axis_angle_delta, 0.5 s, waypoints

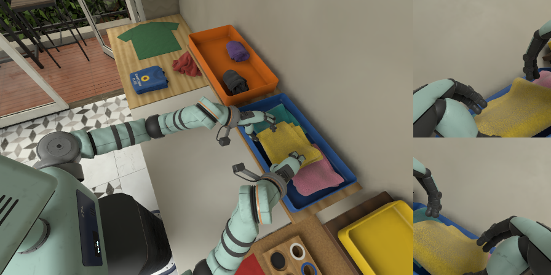R 659 -58 1190, 45 37 -81, 88 0 48, 42, tips 12 12 104, 18 67 105, 3 67 105. L 660 44 1190, 45 -37 -81, -88 -1 -48, 44, tips 12 -11 104, 18 -68 105, 3 -68 105. Base. Camera 368 -171 1696, 21 46 -86, 92 -39 1

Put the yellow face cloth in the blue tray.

right position: -1.5 -0.1 4.7; rotation: 0.01 -1.00 -0.01 1.3; gripper: 5.4; thumb: 0.1 -0.6 0.0; index: 0.0 0.5 0.0; middle: 0.0 0.6 0.0
left position: -1.5 -0.1 4.7; rotation: 0.14 -0.99 -0.04 1.5; gripper: 5.4; thumb: 0.0 0.5 0.0; index: 0.0 -0.4 0.0; middle: 0.0 -0.5 0.0
base: 0.0 0.0 0.0
